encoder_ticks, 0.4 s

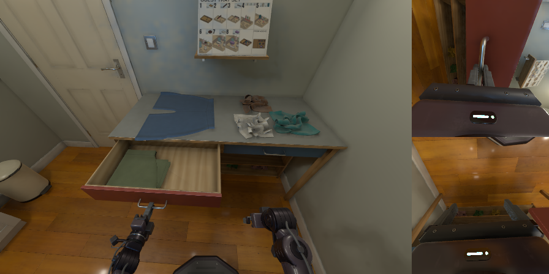R joints -36 -1 2 128 -4 -77 1, 325 -231 696, 26 0 -97, 0 100 0, 110. L joints -31 46 -39 104 47 4 -55, 385 258 694, 96 -6 -26, 26 -2 97, 10. Torso joints 659. Base. Head 0 43. Camera 138 1 1375, 73 0 -68, 0 -100 0
1636,2031,2076,3508,2002,1172,2063,110,1693,2566,1606,3234,2578,2094,1418,10,659,0,0,2048,2049,2537

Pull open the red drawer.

1633,2031,2076,3509,2002,1174,2063,110,1663,2574,1601,3245,2600,2110,1414,0,659,0,0,2048,2048,2537
